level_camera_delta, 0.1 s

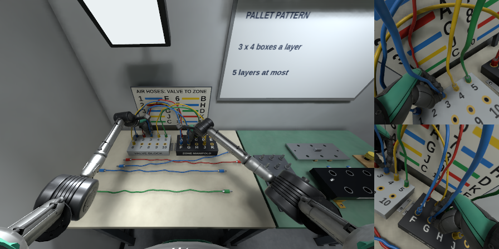R 13 534 490, -19 98 -1, -8 0 100, 2, tips 15 37 124, 24 53 126, 6 54 125, -10 42 58, -21 41 53. L -229 532 552, 19 98 -2, -7 0 -100, 1, tips 15 -37 124, 25 -52 126, 6 -53 126, -10 -41 57, -22 -41 52. Base. Head 0 40. Camera 617, 0 65 76, 100 0 0

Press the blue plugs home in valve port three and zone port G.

R501515499499500499498t502515495i497490496m500493497r500501498l500501498 L501516497498500500499t502482493i497511496m499510495r500500500l500499499 B500500500
